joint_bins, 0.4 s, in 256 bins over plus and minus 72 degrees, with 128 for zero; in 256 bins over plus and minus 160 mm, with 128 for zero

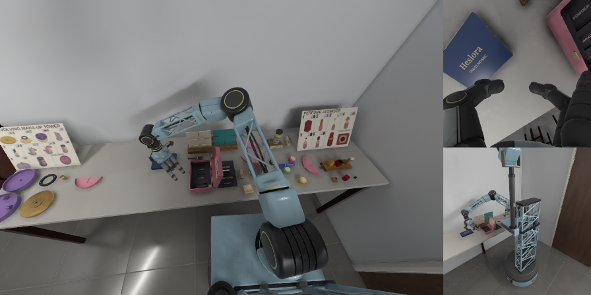R joints -8 72 65 92 112 -69 43, 541 524 887, -5 -5 -100, -66 -75 7, 46, tips 0 -36 160, 30 123 158, 0 33 160, -30 125 157. Torso joints 557. Base. Camera 17 201 1703, 63 -3 -78, -5 -100 0

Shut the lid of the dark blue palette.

139 117 136 147 129 131 136 76 128 128 128 128 128 128 128 128 128 128 128 128 128 128 128 128
